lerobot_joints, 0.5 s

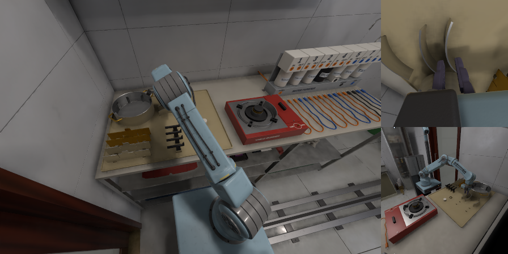R joints -27 55 -24 66 2 74 72, 685 176 72, 0 0 -100, -100 1 0, 19. Torso joints 465. Base. Head -12 51. Camera 15 169 648, 62 -13 -77, -21 -98 0
{"j1.pos": -27.4, "j2.pos": 55.1, "j3.pos": -24.3, "j4.pos": 66.5, "j5.pos": 1.9, "j6.pos": 73.7, "j7.pos": 72.3, "grip.pos": 26, "t1.pos": 465.1, "forward.pos": 0.0, "left.pos": 0.0, "turn_left.pos": 0.0, "pan.pos": -11.9, "tilt.pos": 50.5}

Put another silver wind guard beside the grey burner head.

{"j1.pos": -27.3, "j2.pos": 56.7, "j3.pos": -23.7, "j4.pos": 68.7, "j5.pos": 4.2, "j6.pos": 69.1, "j7.pos": 73.0, "grip.pos": 26, "t1.pos": 465.1, "forward.pos": 0.0, "left.pos": -0.1, "turn_left.pos": 0.0, "pan.pos": -11.9, "tilt.pos": 50.5}
